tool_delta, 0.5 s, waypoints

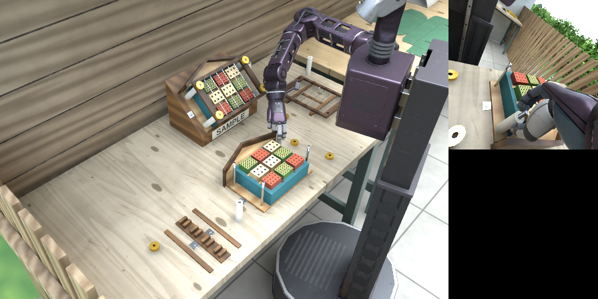R 189 976 1149, 5 100 -3, 1 -3 -100, 28, tips 12 18 104, 21 58 106, 5 58 105, -9 36 48, -18 34 45. Base. Camera 1076, 0 67 74, 100 0 0

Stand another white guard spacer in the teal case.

R515465447500499524516t500493500i499509500m500510500r500498507l500500503 B500500500
